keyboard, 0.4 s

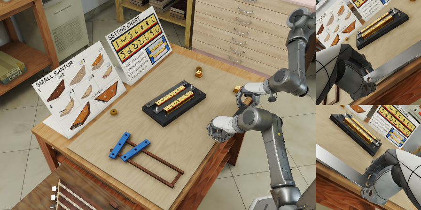R 385 937 955, -4 100 3, -79 -5 61, 22, tips 16 33 133, 26 70 135, 7 70 134, -11 47 60. L 243 936 775, -4 100 3, 79 5 -61, 22, tips 16 -34 134, 26 -71 135, 7 -71 135, -11 -47 60. Base. Camera 1843, 0 70 72, 100 0 0

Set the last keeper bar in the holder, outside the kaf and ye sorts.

R> a63 r3 w44 k1 e3 l1 x15 L> a72 r2 w51 k1 e3 l1 x15
